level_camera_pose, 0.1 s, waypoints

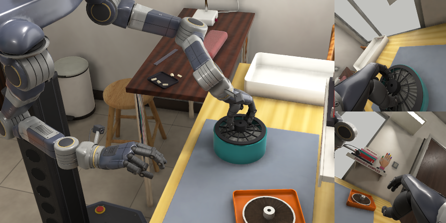R -77 791 883, 80 58 -16, 53 -81 -26, 50, tips 14 14 124, 24 79 126, 6 79 125, -10 40 66, -21 39 60. L 183 859 1160, 0 100 0, -83 0 -55, 52, tips 15 -12 125, 23 -79 125, 6 -79 125, -10 -40 66, -21 -39 60. Base. Camera 972, -3 57 82, 100 6 0
R481698471580558484553419474050t500500500i500500500m500500500r500500500l500500500 L546715540500600500417500445052t500500500i500500500m500500500r500500500l500500500 B500500500

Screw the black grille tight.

R481698471580558485553419474050i500499500 L546716540500600500417500445039t500494500i500507500m500508500
